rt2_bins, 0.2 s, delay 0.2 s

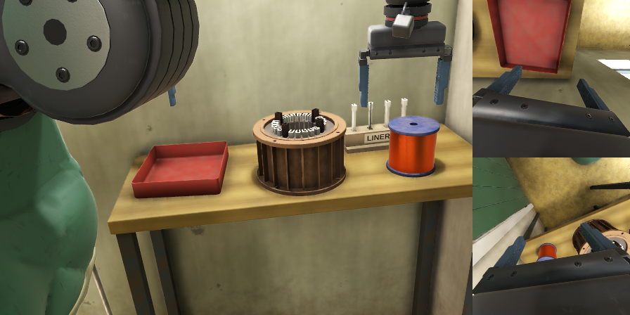R 495 -554 251, 0 1 -100, 0 100 1, 110. L 739 4 190, 0 1 -100, 0 100 1, 110. Base. Camera -243 -417 492, 89 19 -42, 17 -98 -10

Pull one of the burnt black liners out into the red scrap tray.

0 128 129 128 128 128 128 0 128 129 128 128 128 128 0 128 128 128
